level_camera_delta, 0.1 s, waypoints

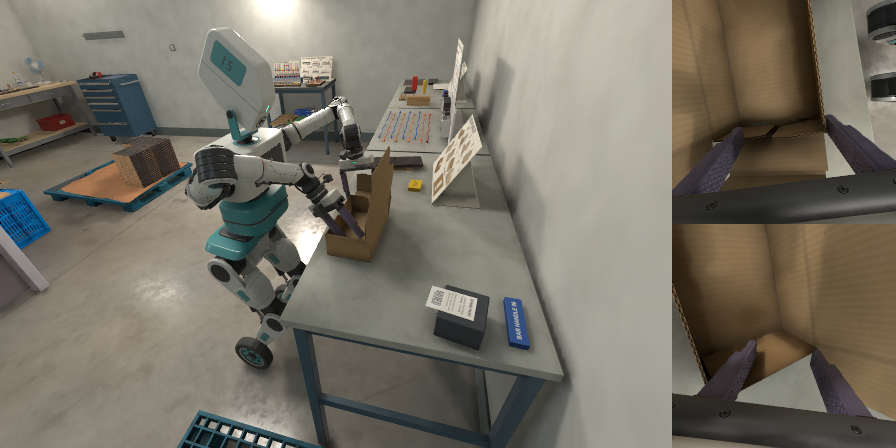R 16 612 815, 57 79 -24, 61 -59 -53, 75. L 70 621 1086, 14 97 -20, -92 20 34, 112. Base. Camera 699, -4 57 82, 100 6 0

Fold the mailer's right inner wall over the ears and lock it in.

R502504488497501502499 L495524506506500511499 B500500500
